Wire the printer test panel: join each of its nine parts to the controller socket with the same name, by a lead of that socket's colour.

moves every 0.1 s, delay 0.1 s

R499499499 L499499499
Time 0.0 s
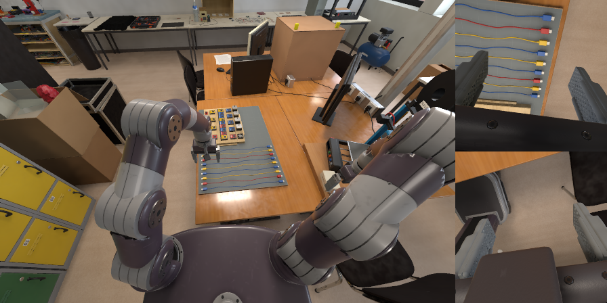C552 R617647320500600500600500503094e579542287 L479655358499600499400499497094e467551308

B500502497
B500509490
B501518481
B502528470
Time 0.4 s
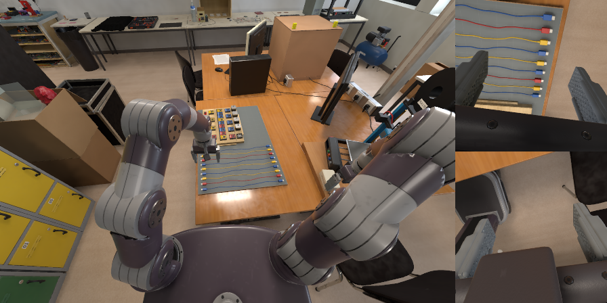C552 R617648320500600500600500503094e577542287 L478655358499600499400499497094e465551308

B503536461
B503544452
B504551444
B505557437
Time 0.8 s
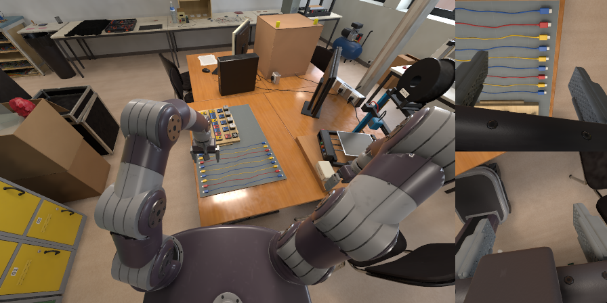C552 R617647320500600500600500503094e578542287 L479655358499600499400499497094e466551308

B506563431
B507567427
B508570423
B508571421
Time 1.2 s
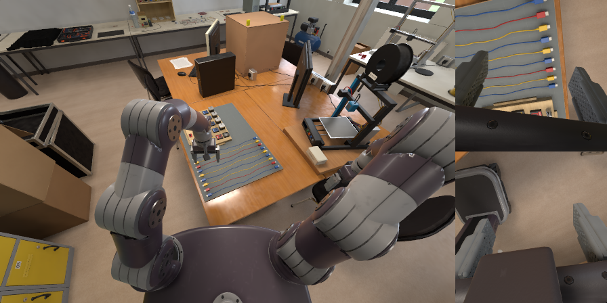C552 R617647320500600500600500503094e579542287 L479655358499600499400499497094e467551309

B508574419
B507572421
B507570423
B507568425
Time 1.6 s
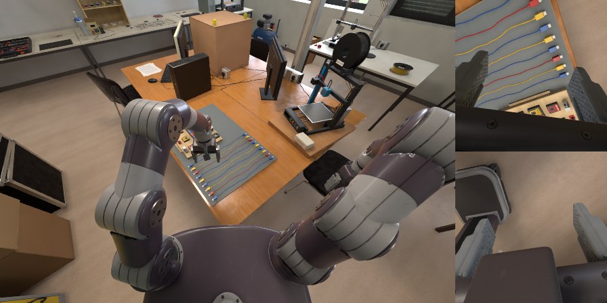C552 R618647320500600500600500503094e580543287 L480655358499600499400499497094e468551309

B507565429
B506559435
B505552442
B504546449
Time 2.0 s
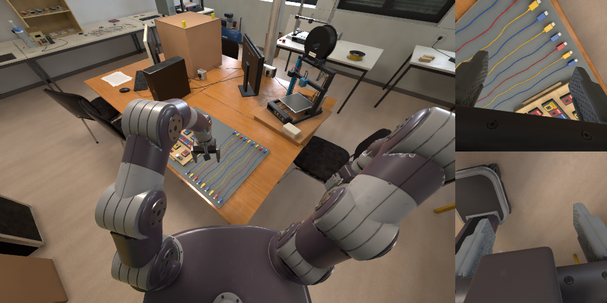C552 R618647320500600500600500503094e580543287 L480655358499600499400499497094e468551308

B503538458
B502531466
B501521476
B500512487
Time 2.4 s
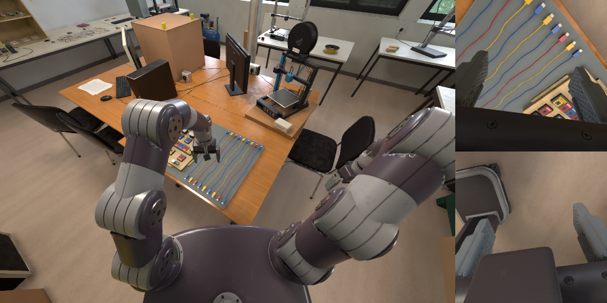C552 R618647320500600500600500503094e580543287 L480655358499600499400499497094e468551308

B500505495
B501507495
B502514490
B503524483
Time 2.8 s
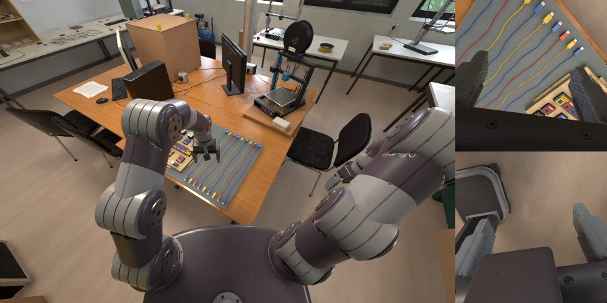C552 R617648320499600500600501503094e577543287 L479655358499600499400499497094e465551308

B505532477
B506541471
B508548466
B509553462
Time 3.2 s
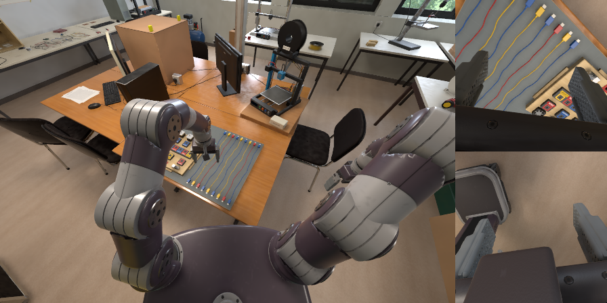C552 R617647320500600500600500503094e578542287 L479655358499600499400499497094e467551308

B510558458
B510563455
B511568451
B512570449
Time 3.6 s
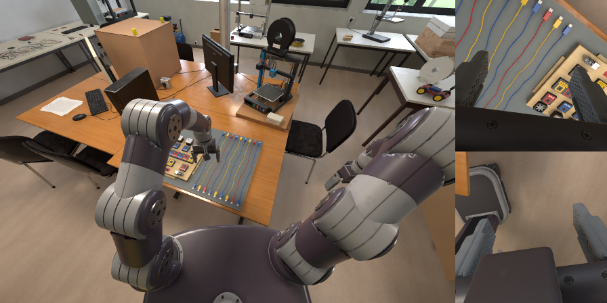C552 R617647320500600500600500503094e578542287 L479655358499600499400499497094e466551308

B513572448
B513573448
B513573448
B513572448
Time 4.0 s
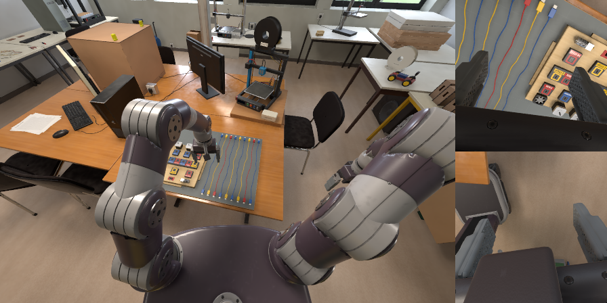C552 R617647320500600500600500503094e579543287 L479655358499600499400499497094e467551308

B512569450
B511566453
B510561456
B509556460
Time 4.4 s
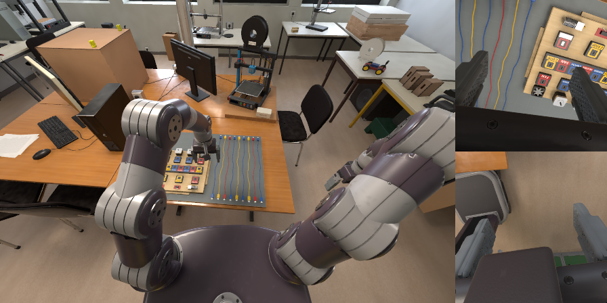C552 R618647320500600500600500503094e580543287 L480655358499600499400499497094e468551308

B508549464
B507542470
B506536474
B504527480
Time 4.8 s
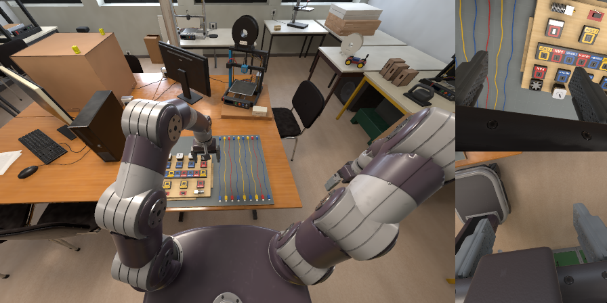C552 R618647320500600500600500503094e580543287 L480655358499600499400499497094e468551308

B503519486
B501510493
hold
hold
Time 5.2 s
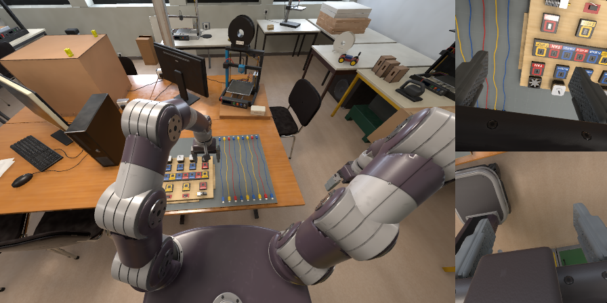C552 R618647320500600500600500503094e580542287 L480655358499600499400499497094e468551308

hold
hold
hold
hold
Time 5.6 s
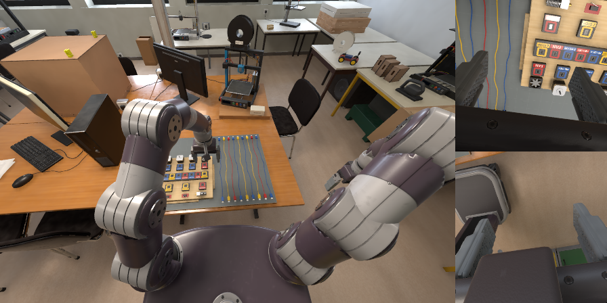C552 R617647320500600500600500503094e579543287 L479655358499600499400499497094e467551308

hold
hold
B501500500
B508499501
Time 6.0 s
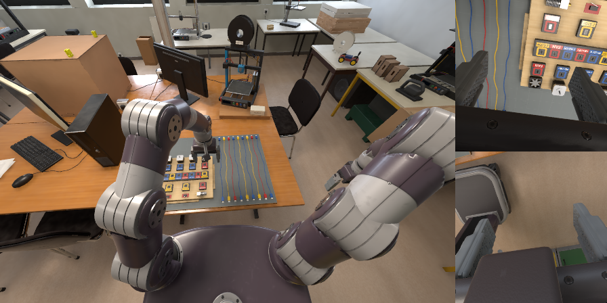C552 R617647320500600500600500503094e579543287 L479655358499600499400499497094e467551308

B521497503
B536495505
B548494507
B555494508
